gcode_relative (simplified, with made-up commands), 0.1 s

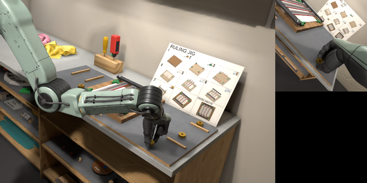R 399 -458 805, 2 0 -100, 97 24 2, 22, tips 20 33 149, 31 74 150, 8 74 150, -13 48 73. Base. Camera -349 -937 1406, 72 55 -42, 65 -75 12

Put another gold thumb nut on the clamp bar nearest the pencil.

G91 G1 X4.9 Y19.3 Z10.4 A-0.1 B-0.1 C1.0 S7.2
M100 (thumb) -0.7 1.3 -0.1
